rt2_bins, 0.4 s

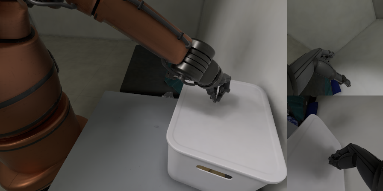R -18 -808 255, -2 -28 -96, 79 -59 16, 0, tips 13 34 104, 20 41 105, 5 41 105, -9 34 51. L 508 28 438, 17 -97 17, -98 -17 6, 81, tips 13 10 103, 18 -89 104, 3 -89 105, -11 -90 102. Camera -418 -660 585, 74 14 -66, 18 -98 -1

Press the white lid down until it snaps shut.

0 112 113 116 137 75 92 255 128 128 128 128 128 128 128 128 128 128 129 127 128 128 128 128 128 128 0 128 128 128 128 128 128 128 128 128 128 128 128
